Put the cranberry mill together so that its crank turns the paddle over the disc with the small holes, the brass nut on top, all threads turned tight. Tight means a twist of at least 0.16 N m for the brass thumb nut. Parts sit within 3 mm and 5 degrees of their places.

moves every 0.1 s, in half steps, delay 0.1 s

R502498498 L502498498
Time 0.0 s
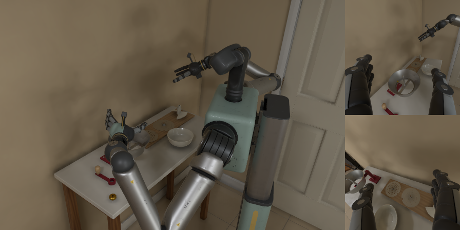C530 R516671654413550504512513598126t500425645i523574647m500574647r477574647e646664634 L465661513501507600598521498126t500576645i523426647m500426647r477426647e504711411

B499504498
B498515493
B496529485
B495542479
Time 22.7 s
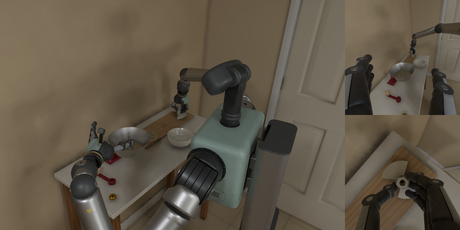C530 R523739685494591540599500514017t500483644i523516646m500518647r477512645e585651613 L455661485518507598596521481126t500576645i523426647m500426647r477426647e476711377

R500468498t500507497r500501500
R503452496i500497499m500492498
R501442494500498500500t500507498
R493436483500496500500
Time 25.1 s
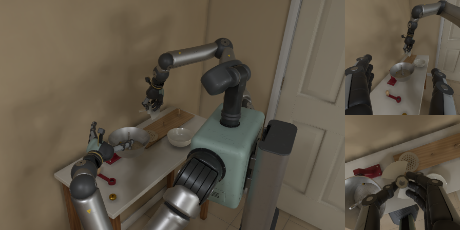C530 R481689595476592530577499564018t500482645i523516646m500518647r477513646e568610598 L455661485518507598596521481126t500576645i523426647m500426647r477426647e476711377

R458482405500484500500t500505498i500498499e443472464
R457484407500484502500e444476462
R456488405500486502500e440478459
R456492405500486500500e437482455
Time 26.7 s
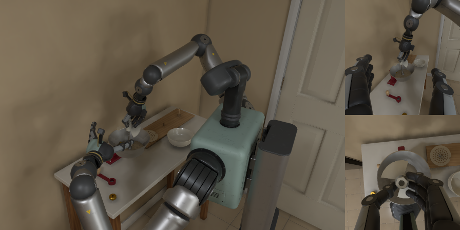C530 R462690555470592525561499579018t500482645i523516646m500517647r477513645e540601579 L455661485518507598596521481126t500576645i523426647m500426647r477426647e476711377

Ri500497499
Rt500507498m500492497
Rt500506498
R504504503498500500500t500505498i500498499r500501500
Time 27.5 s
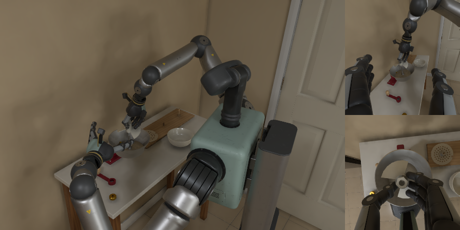C530 R462693556472593522561500579018t500482645i523516646m500518647r477513645e540603581 L455661485518507598596521481126t500576645i523426647m500426647r477426647e476711377

R504522499
R502524498
R502530500
R502538500
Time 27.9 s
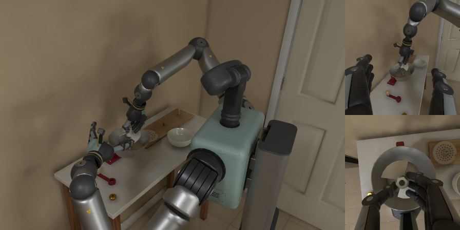C530 R462699556471593522561500579018t500482645i523516646m500518647r477513645e538605582 L455661485518507598596521481126t500576645i523426647m500426647r477426647e476711377

R504546501
R504546501
R504536501e484514499
R504528501
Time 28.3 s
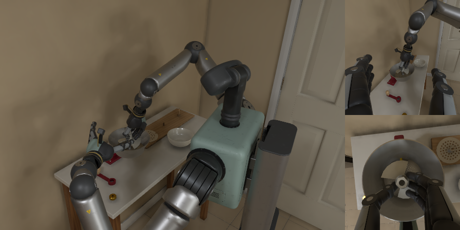C530 R462709556472593522561500579018t500482645i523516646m500518647r477513645e534610583 L455661485518507598596521481126t500576645i523426647m500426647r477426647e476711377

R504522501
R502516500
R502506500
hold
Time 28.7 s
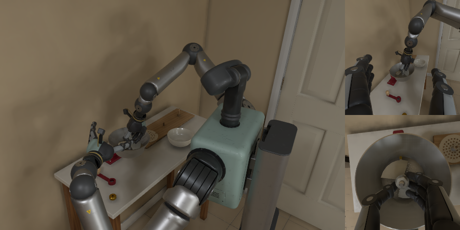C530 R462713556471593522561500579017t500482645i523516646m500518647r477513645e532612583 L455661485518507598596521481126t500576645i523426647m500426647r477426647e476711377

Rt500506498i500497499m500492498r500499500
Rt500507498
Rt500503499i500498499m500496499
R502500500500498498500t500499500i500501500m500500499r500501500
R502498500500496498500m500501500
Rt500499500i500501500r500502500
Rt500499500i500501500m500501500r500502500
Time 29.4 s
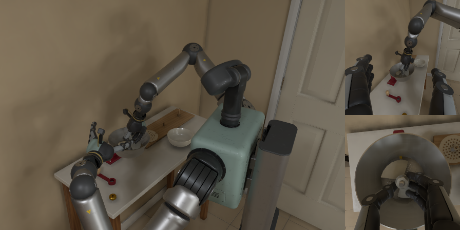C530 R462713555472593522560499580020t500481645i523517646m500519647r477513645e532612583 L455661485518507598596521481126t500576645i523426647m500426647r477426647e476711377

Rt500498500i500502500m500501500r500502500
R504484501t500494500i500505500m500505500r500506500
R504456501500504502500t500492500i500508500m500508500r500510501
R501438496t500489500i500511500m500510500r500513501
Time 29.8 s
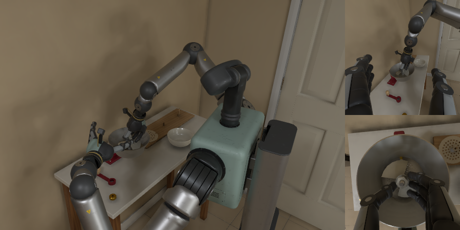C530 R462709556472593522561500579029t500477645i523522646m500523647r477519645e534610583 L455661485518507598596521481126t500576645i523426647m500426647r477426647e476711377

R498438489498502500500t500489500i500511500m500510500r500513501
R487442469497500495500
R473444447495498493500i500504500
R462448426493498495500e464476441
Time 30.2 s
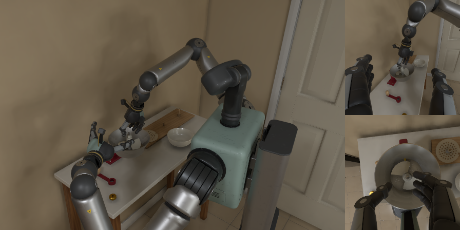C530 R460697551473594521561500579047t500467645i523532646m500532647r477531646e535606580 L455661485518507598596521481126t500576645i523426647m500426647r477426647e476711377

R457452418493498493500
R458464416493498493500r500501500
R457476411491498492500
R458500416490496490500
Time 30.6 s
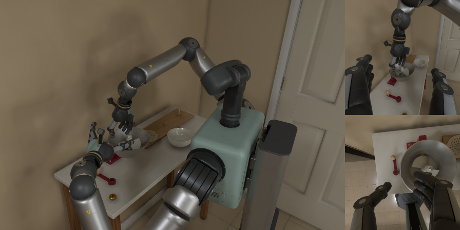C530 R449688530479597514560501580049t500466645i523532646m500533647r477532646e523602562 L455661485518507598596521481126t500576645i523426647m500426647r477426647e476711377

R460530424492496490500
R467558444492498490500
R481582468492498488500
R493598491492498488500
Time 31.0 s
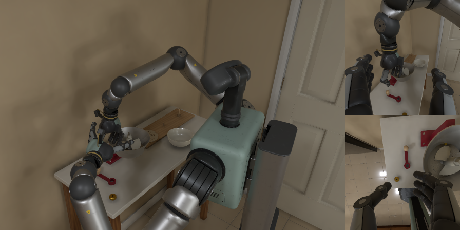C530 R442700516488599508558500581049t500466645i523532646m500533647r477532646e512610551 L455661484518507598596521481126t500576645i523426647m500426647r477426647e476711377

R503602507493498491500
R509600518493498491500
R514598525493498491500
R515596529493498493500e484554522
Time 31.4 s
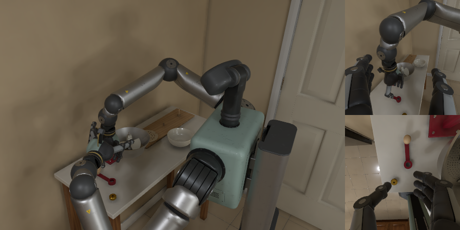C530 R443723519497600503557500582049t500466645i523532646m500533647r477532646e506624555 L455661485518507598596521481126t500576645i523426647m500426647r477426647e476711377

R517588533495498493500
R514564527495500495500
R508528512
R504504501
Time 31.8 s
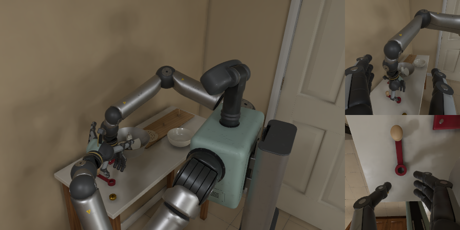C530 R445736524501600500557500582049t500466645i523532646m500533647r477532646e504631558 L455661485518507598596521481126t500576645i523426647m500426647r477426647e476711377

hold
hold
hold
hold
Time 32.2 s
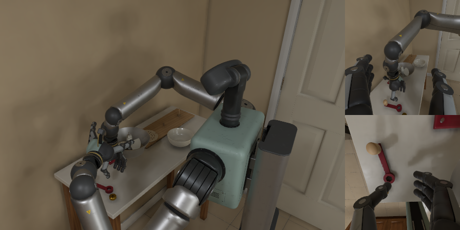C530 R445736524501600500557499582049t500466645i523532646m500533647r477532646e504631558 L455661485518507598596521481126t500576645i523426647m500426647r477426647e476711377

hold
R500504478500492502500
R496512455500484502500
R495526444500478502500
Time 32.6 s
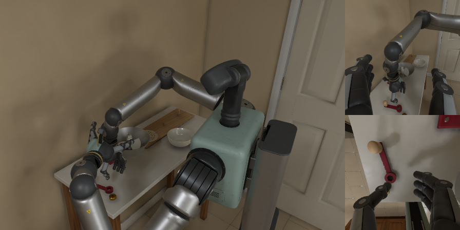C530 R445738519500600500552500586049t500466645i523532646m500533647r477532646e502632555 L455661485518507598596521481126t500576645i523426647m500426647r477426647e476711377

R495540448500474502500
R497544469500482502500
R502540490500492500500
R502536500
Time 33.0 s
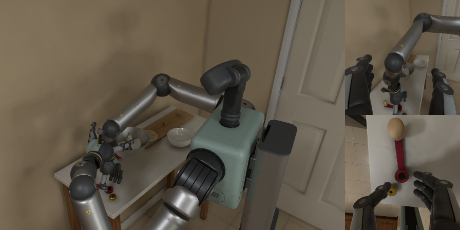C530 R443747511500600500540500592049t500466645i523532646m500533647r477532646e499638549 L455661485518507598596521481126t500576645i523426647m500426647r477426647e476711377

R504532501
R504520501
hold
Rm500499500
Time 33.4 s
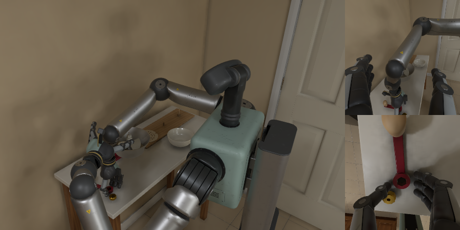C530 R444752511500600500540500592050t500466645i523532646m500533647r477532646e498641548 L455661485518507598596521481126t500576645i523426647m500426647r477426647e476711377

hold
Rt500502500i500499500m500498500r500499500
Rt500506500i500495500m500494500r500495500
R500500500t500509500i500492500m500491500r500492500
Rt500511500i500489500m500488500r500489500
Ri500492500m500492500r500492500
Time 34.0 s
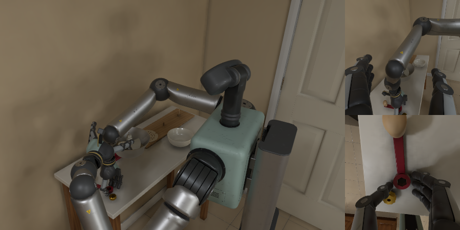C530 R443752511500600500540500592039t500471645i523527646m500528647r477527646e498641548 L455661485518507598596521481126t500576645i523426647m500426647r477426647e476711377

Rt500507498i500497499m500496499r500497499
Rt500515494i500494498m500492497r500495498
Rt500522491i500490497m500487496r500491497
Rt500521491i500489497m500486496
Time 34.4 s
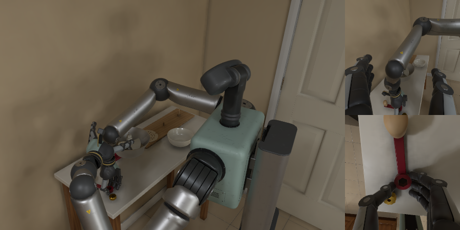C530 R443752511500600500540500592029t500478644i523522646m500525646r477520645e498641548 L455661485518507598596521481126t500576645i523426647m500426647r477426647e476711377

Rt500518493m500485496
Rt500518493i500489497m500484496
Rt500517494i500490497
Rt500518493i500489497r500499500
Rt500519493m500483495r500498500
hold
R504496501
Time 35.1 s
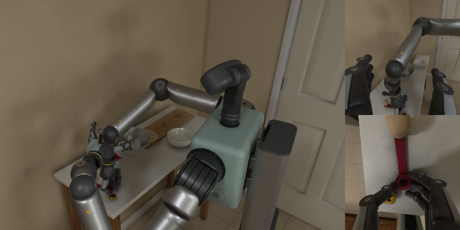C530 R443752511500600500540500592028t500480644i523522646m500525647r477512643e498641548 L455661485518507598596521481126t500576645i523426647m500426647r477426647e476711377

R504486501
R502468500500502502500t500516494m500483495r500501500
R504438503502508502500t500512496i500492497m500486496r500504501
R505412505502514500500
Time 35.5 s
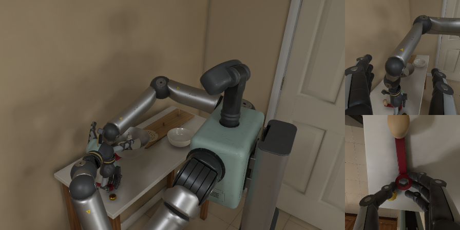C530 R443747511499600500541500591028t500480644i523522646m500526647r477511643e499639549 L455661485518507598596521481126t500576645i523426647m500426647r477426647e476711377

R507398509502518500500t500513495i500491497m500485496r500502500
R510396514502520498500t500516494i500490497m500484496r500499500
R513396520502522498500t500518493i500489497m500483495r500497499
R516400527504524501500t500519492m500482495
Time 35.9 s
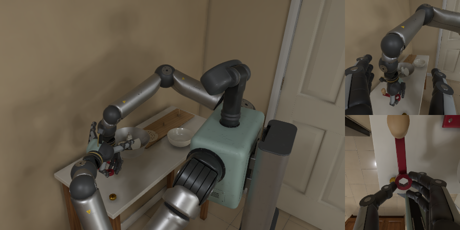C530 R445723514500600502555498583028t500479644i523521646m500525647r477513644e504624552 L455661485518507598596521481126t500576645i523426647m500426647r477426647e476711377

R518404538504524501500t500520492i500487496m500481495r500497499
R522408547502524500500e536446516
R528416560502526500500e546438516
R533426569504524501500e547446520
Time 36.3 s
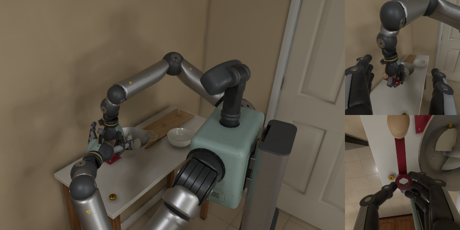C530 R449703525500600504570497571028t500480644i523521646m500526647r477511643e514611557 L455661485518507598596521481126t500576645i523426647m500426647r477426647e476711377

R535442577504524501500e545464534
R538458588504524501500e546468536
R541478592504520501500e548472537
R541496590504518501500e541486542
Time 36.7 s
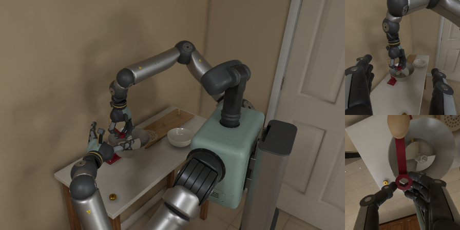C530 R456694543500600507582496558028t500480644i523521646m500526647r477510643e525603566 L455661485518507598596521481126t500576645i523426647m500426647r477426647e476711377

R534514573502516500500t500518493m500480494e528504539
R524524551502512500500
R512518526
hold
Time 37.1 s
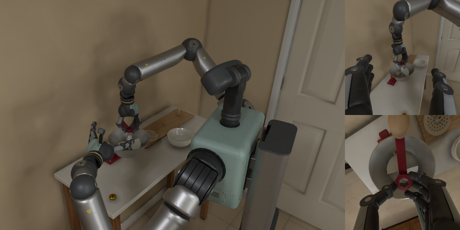C530 R461697555500600508586496550028t500480644i523521646m500526647r477510643e530604572 L455661485518507598596521481126t500576645i523426647m500426647r477426647e476711377

hold
hold
hold
hold
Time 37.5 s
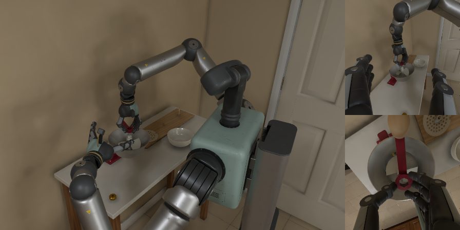C530 R461698555500600508586496550028t500480644i523521646m500526647r477510643e530604573 L455661485518507598596521481126t500576645i523426647m500426647r477426647e476711377

R500504502500498500500
R497508504
R498514502500498500500
R502518500
R504518501
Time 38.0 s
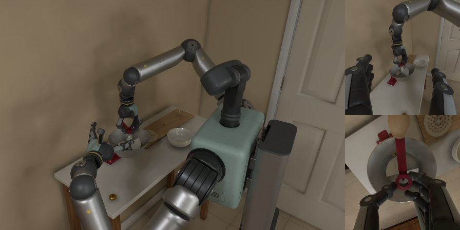C530 R460700555501600508586495551028t500480644i523521646m500526647r477510643e529605573 L455661485518507598596521481126t500576645i523426647m500426647r477426647e476711377

R504516503502500500500
R504514501
R502510500
R502504500
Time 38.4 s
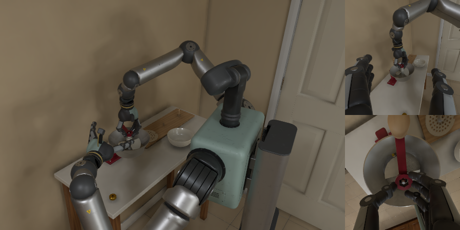C530 R460704555501600509585495552028t500480644i523521646m500526647r477510643e527608574 L455661485518507598596521481126t500576645i523426647m500426647r477426647e476711377

hold
Rt500517494i500488496
hold
hold
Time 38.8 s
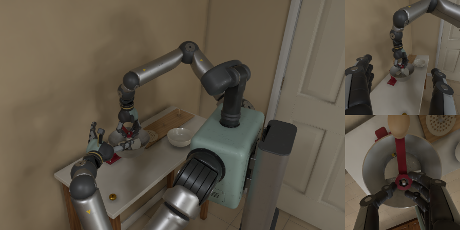C530 R460705555501600509585495552028t500480644i523521646m500525647r477510643e527608574 L455661485518507598596521481126t500576645i523426647m500426647r477426647e476711377

R504504501
R504508501498500500500
R504510501t500517494i500489496m500481494r500501501
R504510503
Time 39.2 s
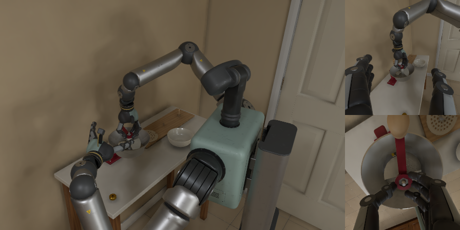C530 R460706555501600508585495552028t500479645i523521646m500525647r477511643e527609574 L455661485518507598596521481126t500576645i523426647m500426647r477426647e476711377

hold
hold
R502502500t500516494m500482494
hold
Rt500512496i500492498m500486496
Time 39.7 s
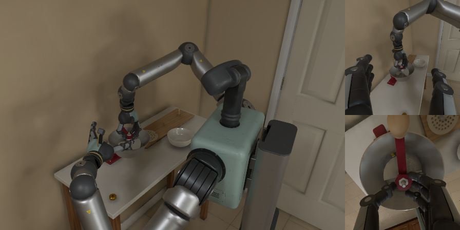C530 R460707555501600508585495552028t500479645i523521646m500525647r477512644e526609575 L455661485518507598596521481126t500576645i523426647m500426647r477426647e476711377

R504500501500498500500t500504499i500497499m500495499
R504500501500496500500t500499500i500501500m500500501
Rm500501500r500501500
Rt500499500i500501500r500502500
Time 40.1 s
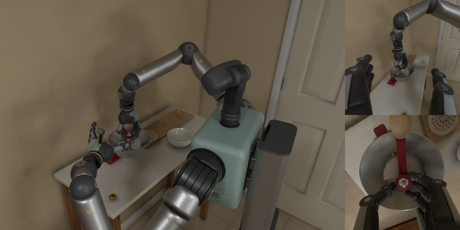C530 R460707555501600508585495553031t500478645i523522646m500527648r477512644e527609575 L455661485518507598596521481126t500576645i523426647m500426647r477426647e476711377

R502498500m500501499
R502494500t500497500i500503500m500503500r500504500
R504472501500502500500t500492500i500507500m500506500r500510502
R503448496500504502500t500489500i500511500m500508500r500516502
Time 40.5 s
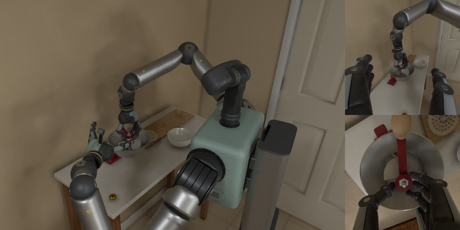C530 R460706555501600508585495553035t500476645i523524646m500529647r477515644e527609574 L455661485518507598596521481126t500576645i523426647m500426647r477426647e476711377

R500440478499500504500i500508500r500515502
R498448455501494508500i500504500m500502500r500511501
R492466430500490514500m500499500
R487486410497488518500
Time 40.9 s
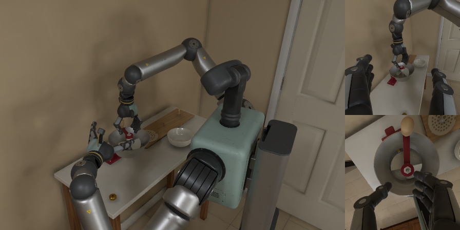C530 R459695548496600508584499555051t500467645i523533647m500535647r477530646e529603572 L455661485518507598596521481126t500576645i523426647m500426647r477426647e476711377

R487504402497486520500m500498499e487498483
R486516404495486519500
R488528405493484517500m500499500
R487540409494484513500
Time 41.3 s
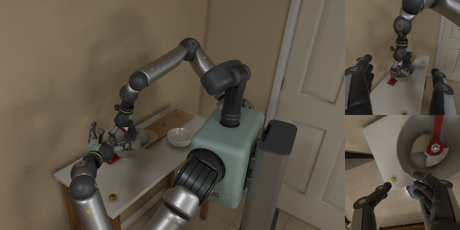C530 R456696527481598504577512563049t500466645i523533647m500533646r477532646e527603569 L455661485518507598596521481126t500576645i523426647m500426647r477426647e476711377

R486550414495484503500
R487558423497486491500
R488570431501486484500
R490578439501486482500
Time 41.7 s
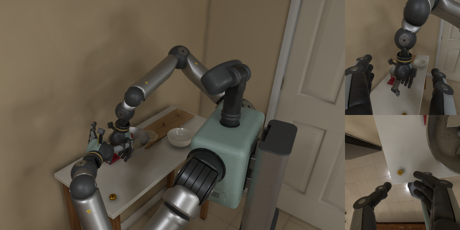C530 R453709508483599499569513571049t500466645i523533647m500533647r477532646e517609560 L455661485518507598596521481126t500576645i523426647m500426647r477426647e476711377

R492588452501486482500e444552436
R495590469501488484500
R499586482502490486500
R499574492502492490500
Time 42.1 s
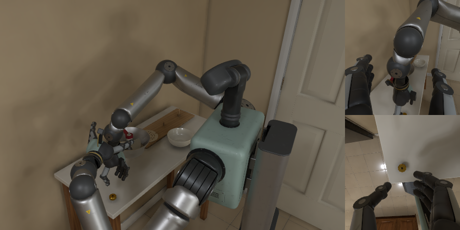C530 R451730498498600500562501578049t500466645i523533647m500533647r477532646e503623544 L455661485518507598596521481126t500576645i523426647m500426647r477426647e476711377

R501542496
hold
R504498503
hold
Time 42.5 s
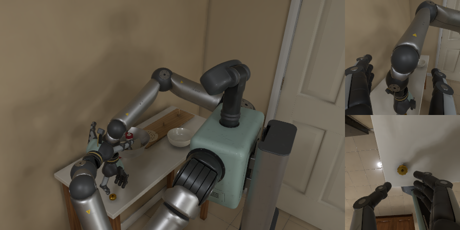C530 R451736498500600500561500579049t500466645i523533647m500533647r477532646e501627542 L455661485518507598596521481126t500576645i523426647m500426647r477426647e476711377

R502502502t500502500i500498500m500498500r500499500
R499524504i500499500m500499500
R497544508500498500500t500509498i500495499m500495499r500496499
R497550508t500503500i500497500m500497500r500498500
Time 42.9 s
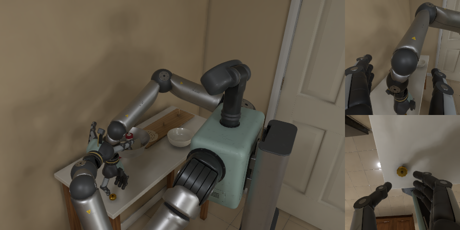C530 R450740498500600500561500579047t500467645i523532647m500532647r477531646e500629542 L455661485518507598596521481126t500576645i523426647m500426647r477426647e476711377

R501546506t500506499i500497500m500496500r500497500e489540502
R504540501t500498501i500500501m500500501r500500501e490546508
R504536501
R502520500m500501500
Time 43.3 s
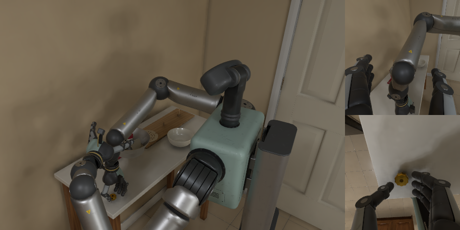C530 R450750499500600500560500580040t500471644i523529647m500529647r477529646e498637543 L455661485518507598596521481126t500576645i523426647m500426647r477426647e476711377

Rt500499500
hold
R504498501
Rt500502500i500497500m500498500r500498500
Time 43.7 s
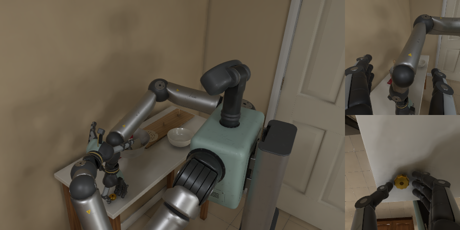C530 R450752499500600500560500580042t500470645i523529647m500529647r477530647e497640543 L455661485518507598596521481126t500576645i523426647m500426647r477426647e476711377

R502498500498500500500t500505500i500494500m500494500r500494500
Rt500509500i500491500m500491500r500491500
Rt500511500i500494500m500489500r500489500
Rt500505500i500494500m500494500r500495500
Rt500501500i500498500m500498500
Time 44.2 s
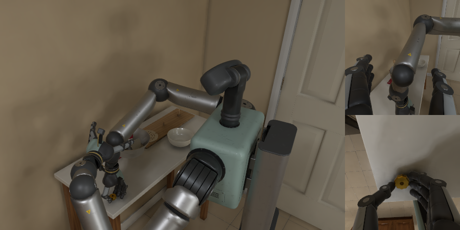C530 R450752499500600499560500580025t500477645i523521647m500521647r477520647e497640543 L455661485518507598596521481126t500576645i523426647m500426647r477426647e476711377

Rt500505498i500497499m500497498r500499499
Rt500511496i500495498m500493497r500495498
Rt500516494i500493497m500491497r500493497
Rt500513495i500493498
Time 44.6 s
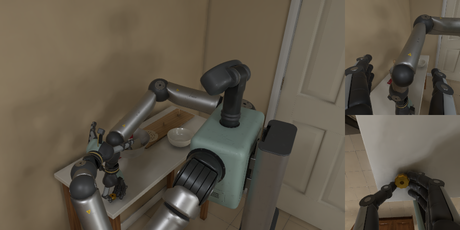C530 R450752499500600500560500580023t500479644i523519646m500520646r477518646e497640543 L455661485518507598596521481126t500576645i523426647m500426647r477426647e476711377

Rt500513495i500492498m500489497r500495499
Rt500507498i500494499m500491498r500500501
Ri500494498
R502496500
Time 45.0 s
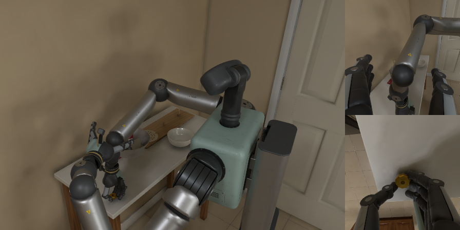C530 R450752499500600500560500580021t500481644i523518647m500520647r477512645e497640543 L455661485518507598596521481126t500576645i523426647m500426647r477426647e476711377

R502486500
R502470500
R504442501500494502500
R504418501500488502500
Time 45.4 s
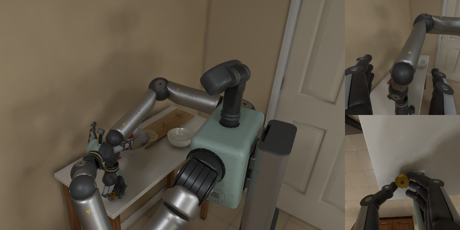C530 R449749499500600499560500580021t500481644i523518646m500520647r477513645e498638543 L455661485518507598596521481126t500576645i523426647m500426647r477426647e476711377

R507406507502486500500t500510496i500494498m500491497r500499499
R507402517502482500500t500511496i500493498m500490497
R511404530502480500500t500512496
R513408541502480500500t500513495i500491497m500489496r500498499
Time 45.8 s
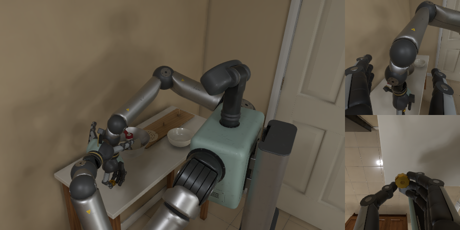C530 R450727501499600500549500587021t500481644i523518646m500520647r477512644e504621547 L455661485518507598596521481126t500576645i523426647m500426647r477426647e476711377

R515414551502480500500m500488496r500498500
R518424560502478498500
R520432570502478498500
R523440577502478500500
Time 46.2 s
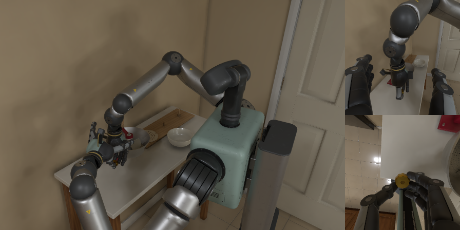C530 R453711511499600502537499593020t500482644i523518646m500520647r477511644e511611552 L455661485518507598596521481126t500576645i523426647m500426647r477426647e476711377

R524446583502478500500t500511496m500489496r500501500
R523456587502480498500
R525464592502480498500e547472533
R527470592502480500500e547476533
